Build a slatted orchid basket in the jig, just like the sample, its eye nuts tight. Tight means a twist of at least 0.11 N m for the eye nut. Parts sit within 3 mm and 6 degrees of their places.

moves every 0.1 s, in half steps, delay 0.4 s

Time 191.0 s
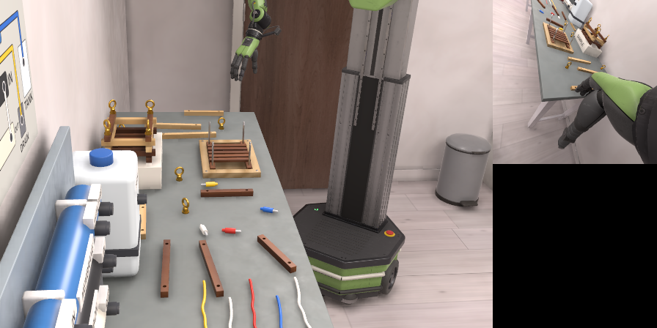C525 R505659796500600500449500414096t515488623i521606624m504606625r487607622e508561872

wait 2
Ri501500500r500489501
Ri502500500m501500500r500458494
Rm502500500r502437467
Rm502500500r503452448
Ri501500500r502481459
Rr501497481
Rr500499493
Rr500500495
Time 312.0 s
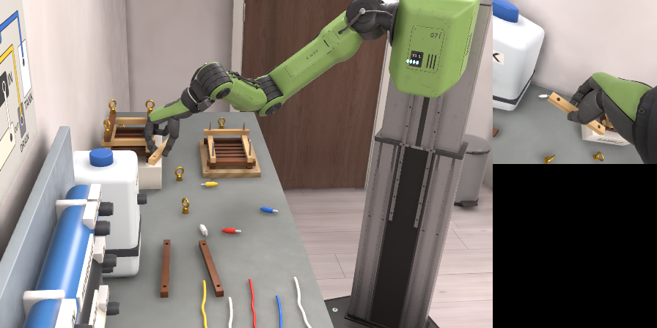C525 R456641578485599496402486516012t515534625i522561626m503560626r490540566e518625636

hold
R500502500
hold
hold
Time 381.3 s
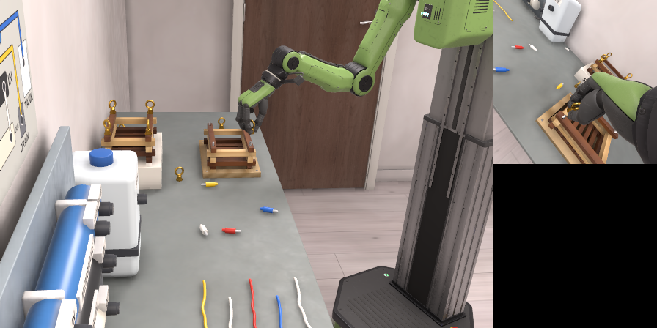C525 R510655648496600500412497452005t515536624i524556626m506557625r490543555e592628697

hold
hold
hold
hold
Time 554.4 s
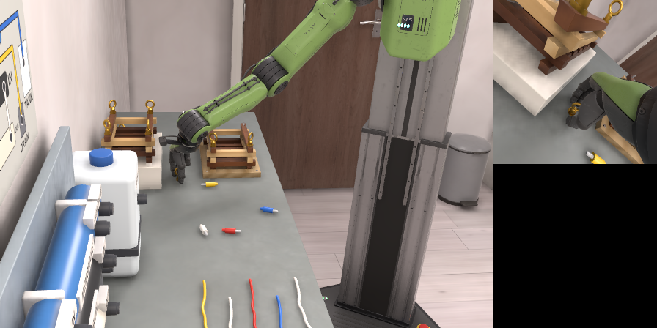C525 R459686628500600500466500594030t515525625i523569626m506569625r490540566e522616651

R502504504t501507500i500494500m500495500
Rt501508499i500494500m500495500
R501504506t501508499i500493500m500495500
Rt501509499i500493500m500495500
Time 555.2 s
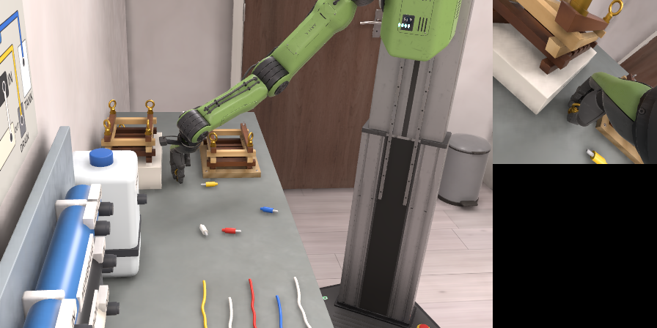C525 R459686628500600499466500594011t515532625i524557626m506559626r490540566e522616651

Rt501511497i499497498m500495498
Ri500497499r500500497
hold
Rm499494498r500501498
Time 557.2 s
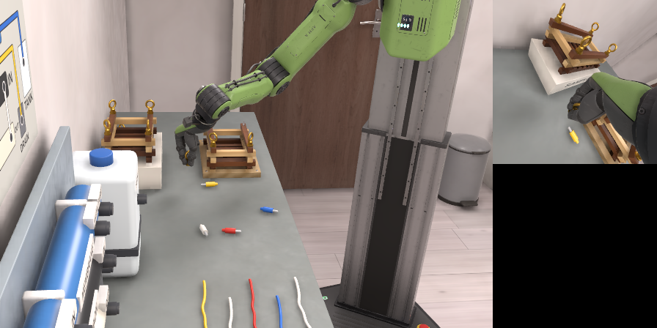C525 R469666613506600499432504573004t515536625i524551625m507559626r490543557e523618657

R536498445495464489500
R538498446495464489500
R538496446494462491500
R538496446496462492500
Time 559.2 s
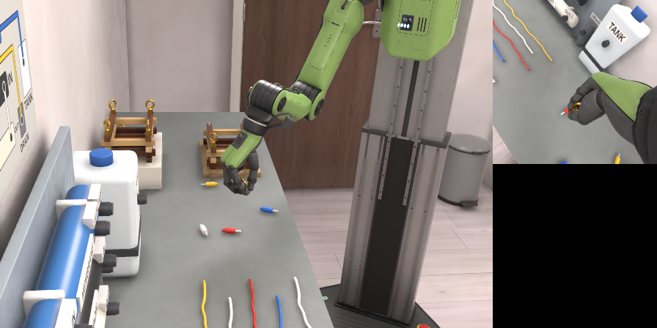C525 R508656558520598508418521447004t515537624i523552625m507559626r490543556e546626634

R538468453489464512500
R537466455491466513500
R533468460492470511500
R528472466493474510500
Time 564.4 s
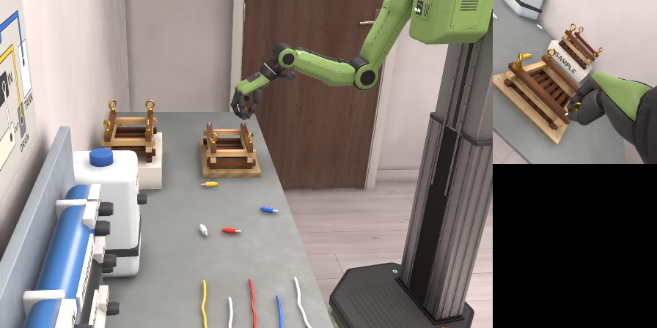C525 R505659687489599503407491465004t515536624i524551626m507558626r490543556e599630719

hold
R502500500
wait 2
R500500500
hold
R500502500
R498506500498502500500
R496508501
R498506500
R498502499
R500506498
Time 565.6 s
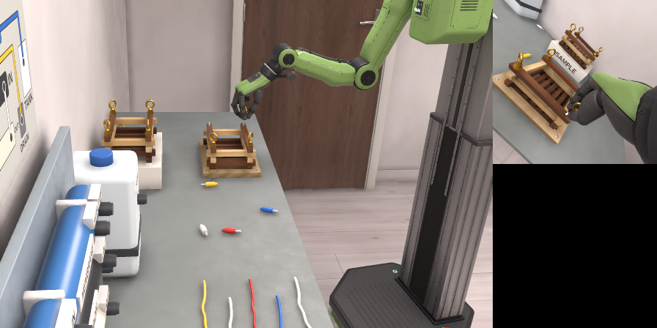C525 R505659687489599503407491465004t515536624i524551626m507558626r490543556e599630719

R500508500
R502512500
R500512500
R500518500500500500500
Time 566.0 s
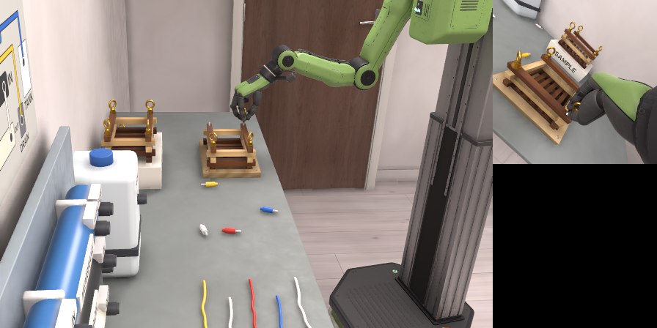C525 R505660687489599502406490466004t515536624i524551626m507558626r490543556e600630719

R500520500
hold
R500520502t500510497m499490495
hold
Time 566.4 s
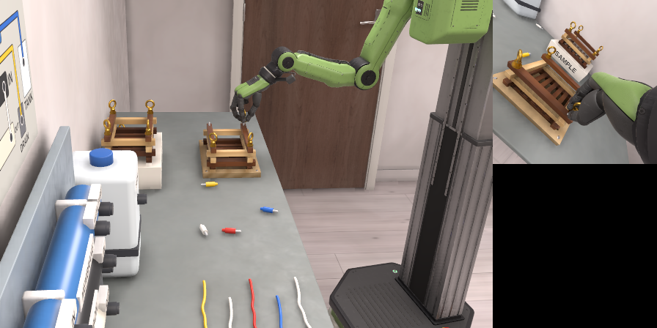C525 R504661687488599502407490466004t515536624i524551625m506558625r490543556e600630719

hold
Rt500506499m500493497r500500501
R500520502
Rt501507499m500492497r500499503
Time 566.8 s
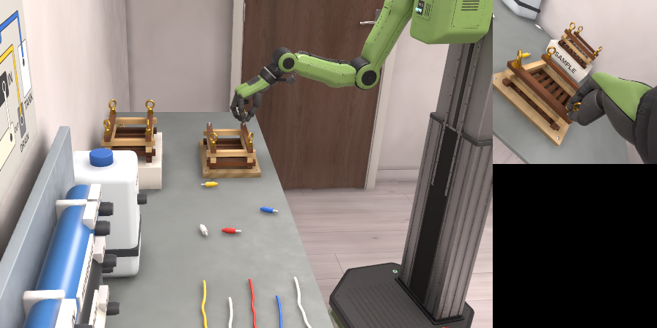C525 R504661687487599502407489466003t515536624i524551625m506558625r490543556e600630719

hold
hold
R498506500
Rt499508498m499491496
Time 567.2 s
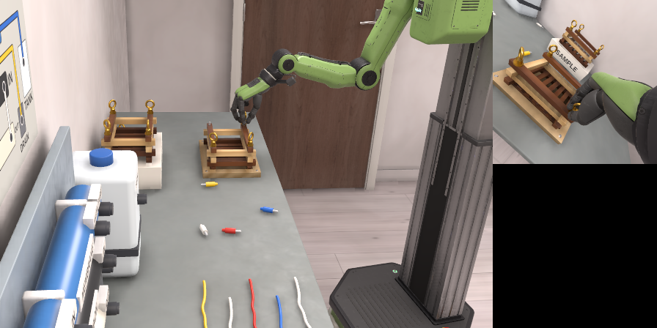C525 R505663687488599502407490466004t515535624i524551625m506558625r490543556e600631719

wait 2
Rt500508498m500493497
Rt500503499m500497499
Rt500499500i500501500m500501500
Rt500498500i500502500m500502500
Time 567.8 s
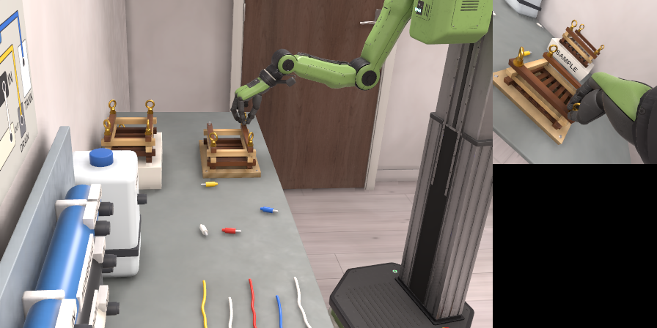C525 R505663687488599502407490466004t515535625i524551625m506557626r490542559e600630719

Rt500497500i500504500m500503500
Rt500496500i500505500m500504500
Rt500490499i501516500m500510499r500499503
Rt500490499i501518500m500507500r500499505
Rt500496500i499512500r500499505
Rt500501500i499502500r500499504
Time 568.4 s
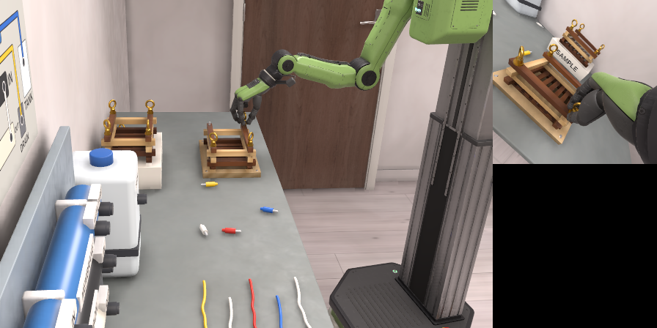C525 R505664687489599502407490466010t515532625i524554625m506560626r490542559e600630719

Rt500503500
R498494500502500493500i500498500
R498490499505500486500i500499500
R496484499507498480500
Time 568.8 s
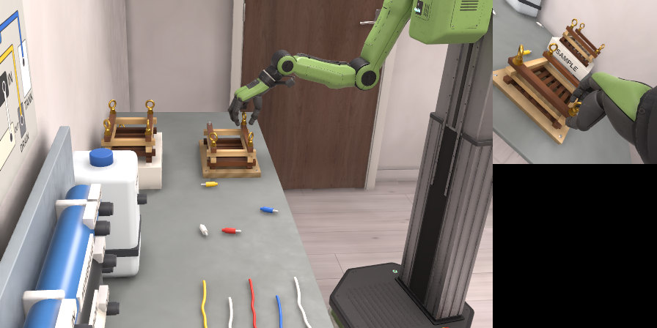C525 R504664687489599502407490466031t515523625i524571625m506568626r490541564e600630719

R496484499510498473500
R493484498511498469500
R493486498511498469500
R493488498511498469500
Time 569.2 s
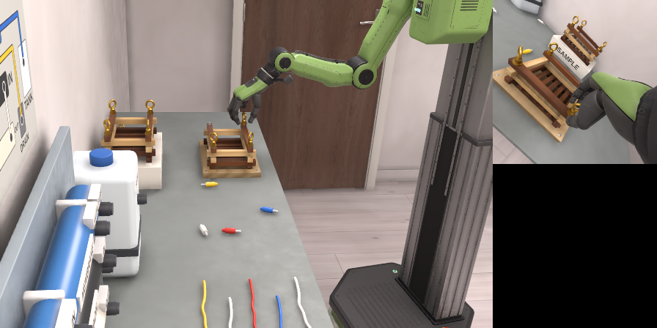C525 R505663687495600505406497466028t515526624i524568625m506568626r490540565e598629719

R494490499510500467500
R494492499510500467500
R494496499509500469500
R494500499509500469500
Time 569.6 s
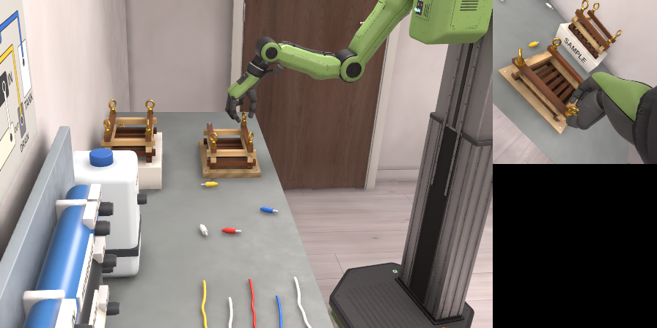C525 R504660687517598513409520465028t515526624i524568625m506568626r490540566e586623715

R494500499509498471500
R496500499506498476500
R498500499504498483500
hold
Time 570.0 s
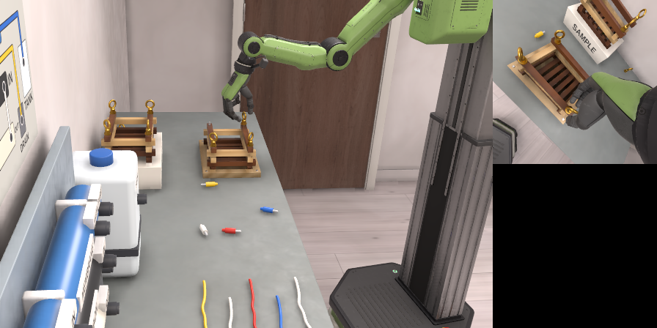C525 R504658687539590520416544467028t515526624i524568625m506568626r490540566e574613711

hold
R500500500500500500500
R500500500
hold
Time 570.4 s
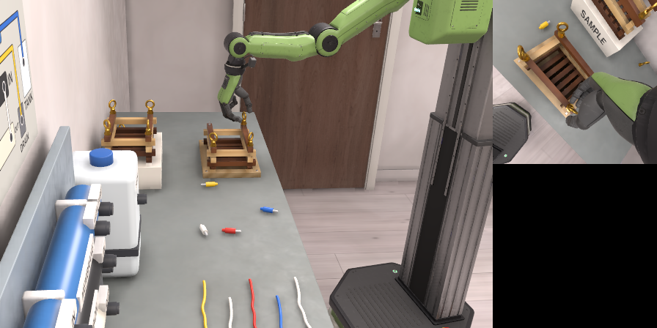C525 R503658687553581524425558468028t515526624i524568625m506568626r490540566e564601708

hold
hold
Rt501512500i498493500m498492501
Rt501513500
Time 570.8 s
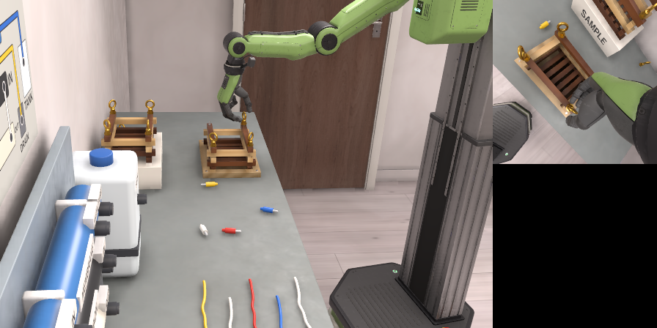C525 R503658687553581524425558468028t515526624i524568625m506568626r490540566e564600707

Ri499493500m499491500
Rt500506500i499493500m500492499
Rt500509498i499493499m500493498
Rt500513497i499495500m500491497
Rt500517495i500493499
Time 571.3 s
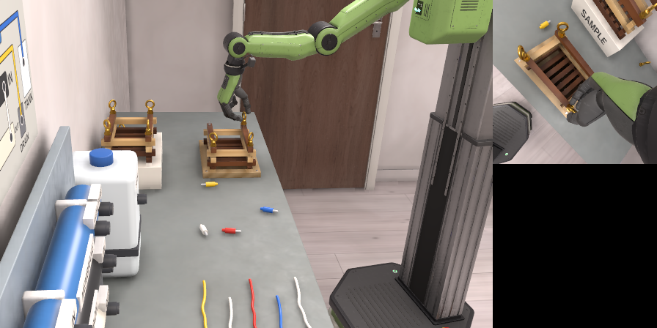C525 R503658687553581524425558468014t516534625i522563625m504562627r490540566e564600707

Rt500520493i500493499
Rt499519493i500491498
Rt498519493i499490497
Ri499489496
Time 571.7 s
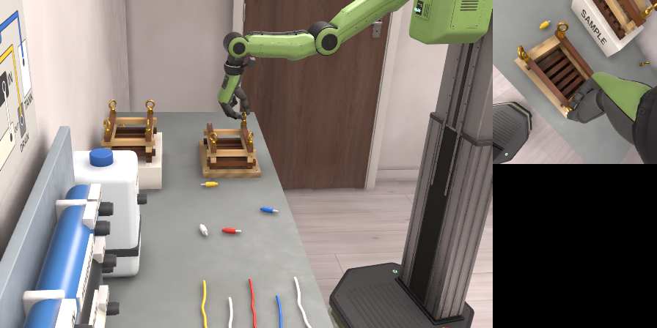C525 R503658687553581524425558468007t516536626i521557626m503558627r490540566e564600707

hold
R500502502500504498500
R500502502501520498500
R501500504501542498500
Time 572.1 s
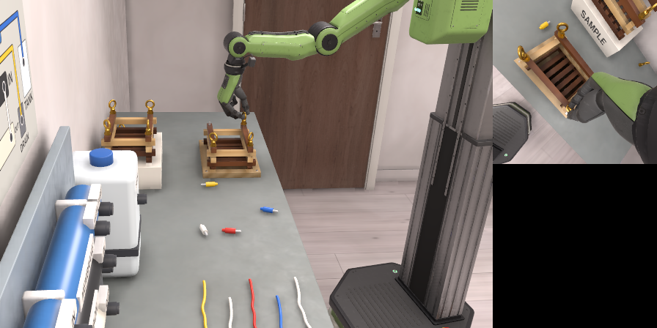C525 R503658687553581524425558468006t516536626i521555626m503558627r490540566e564600707

R499500506501572498500
R500500510503596497500
R501500512502606500500
R503500512502608501500
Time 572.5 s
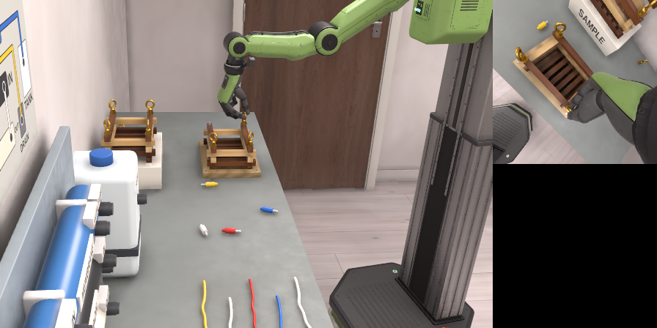C525 R503658687554581521423558473005t515536626i521554626m503558627r490540566e564600708

R504500509501606504500
R506500509501604504500
R508500506501604504500
R509500504499604502500
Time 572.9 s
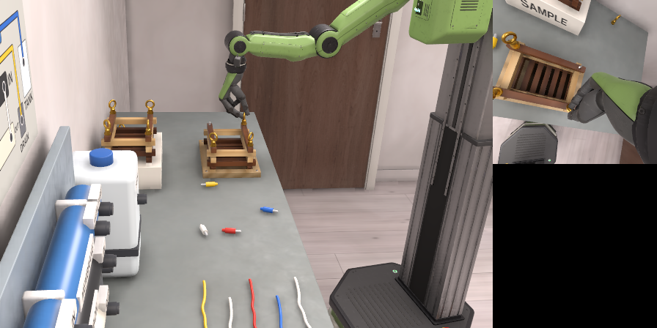C525 R503658688557581486423558524005t514536626i521553626m503559628r490540566e566604711

R509500502499604502500
R510500500497602503500
R510500498497604503500
R509502496495602503500
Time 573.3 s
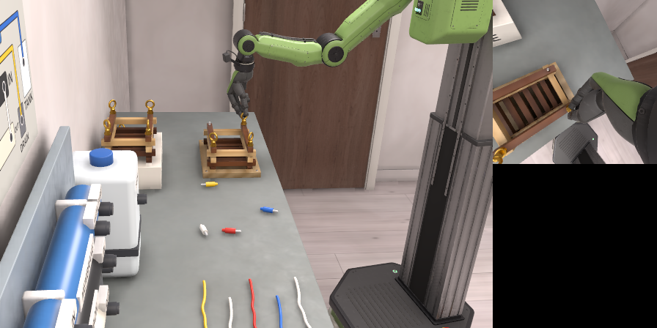C525 R504658689529583452459556572005t514536625i521553626m503558627r490540566e572611714

R509502494495602503500
R506500492494598501500
R504500493496584499500
R502500493496562499500t498506498i500502500
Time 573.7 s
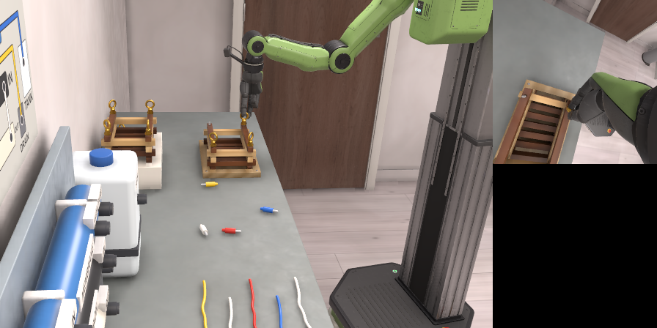C525 R504658689485582445518557580005t514535626i521553625m503558627r490540566e577616714

R499500496498536500500t498510497i501507501
R498500499t499515495i501507501
Rt501520492i501506500
Rt503523490i500500499
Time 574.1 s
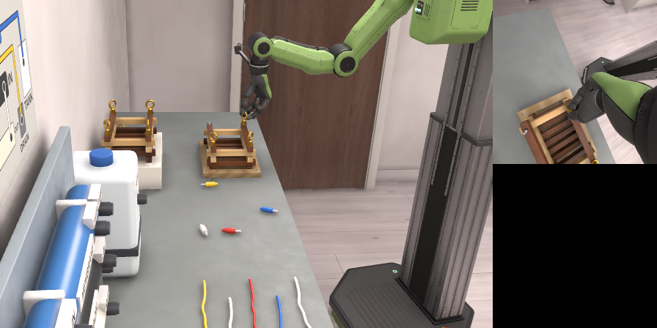C525 R505658689452580465564560548005t514535626i521552625m503558627r490540566e580618712

Rt502518493i500497499m501494497
R500500500500496502500t499505499i500497500m500497499
R502496501499492502500t498497501i500499500m499500500
R508490506499486504500t498496501i499500500m500502500
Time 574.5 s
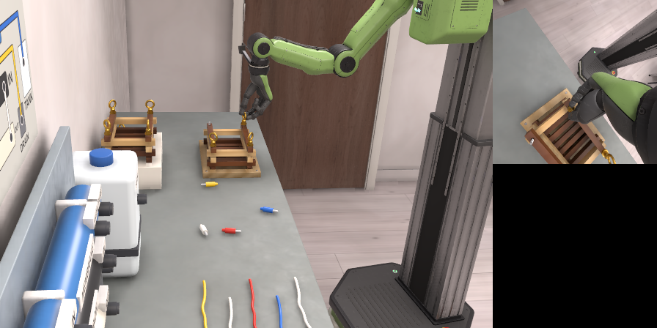C525 R505658689447580472571560537008t513536625i522560626m503558627r490540566e580618711

R510484508499480506500t499496500i499502500m500504500
R506488509501460506500t500496500i499504500m500505500
R496494509505438503500t501492499i501507499m501508499
R486496510508416498500t501495499i502504499m502505498
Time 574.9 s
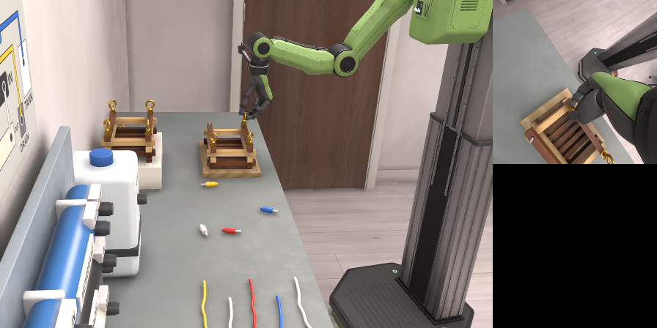C525 R505658689448580471570560539010t514535625i522561626m503558627r490540566e580618711

R482498509509402496500m503503499
R481498505507396494500t501500500i501499500
R482498500507394494500i501499500m501500500
R481498496504392493500
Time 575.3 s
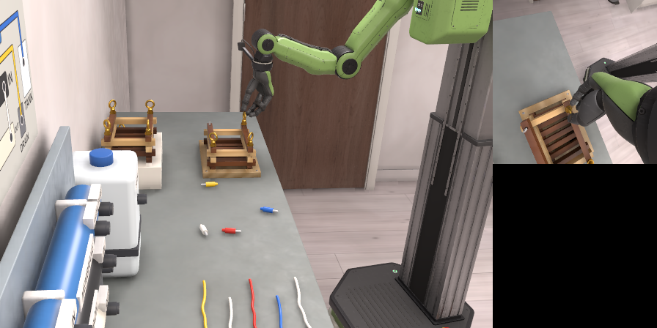C525 R506655690456579458554561558021t513529625i521565626m503564627r490540566e582620713

R482500494502394493500
R482500492501392496500
R485500489499392496500
R488500484499390494500
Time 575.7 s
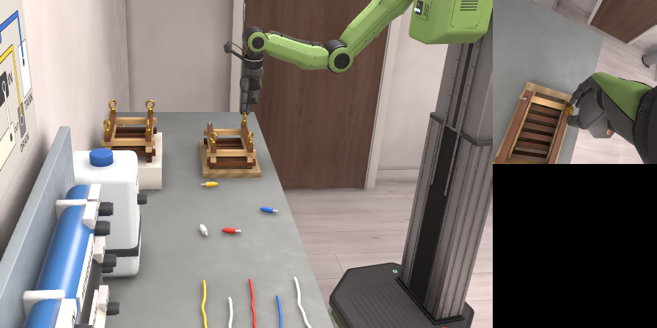C525 R504655691497583444501556583025t514527625i523567625m506567626r490540566e576615715

R491500482497388495500m501499500
R495500481498388499500
R499500480496386501500
R505498480497386503500
